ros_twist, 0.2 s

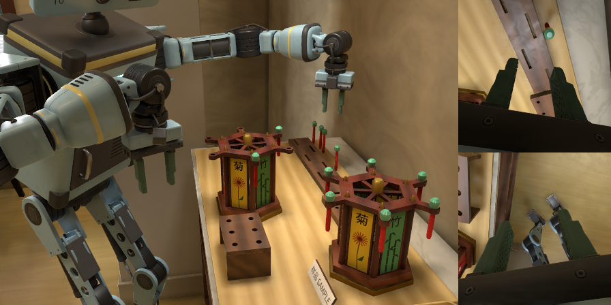R 411 -218 266, 0 -1 -100, -48 -88 1, 52. L 577 483 233, -1 -1 -100, 100 5 -1, 38. Base. Camera 936 -855 683, -44 80 -40, 88 47 -3

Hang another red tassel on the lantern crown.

right_twist: {linear: {x: 0.000, y: 0.000, z: 0.000}, angular: {x: 0.00, y: 0.00, z: 0.00}}
right_gripper: {position: 0.052}
left_twist: {linear: {x: 0.050, y: 0.072, z: -0.211}, angular: {x: 0.00, y: 0.00, z: 0.00}}
left_gripper: {position: 0.038}
cmd_vel: {linear: {x: 0.000, y: 0.000}, angular: {z: 0.00}}
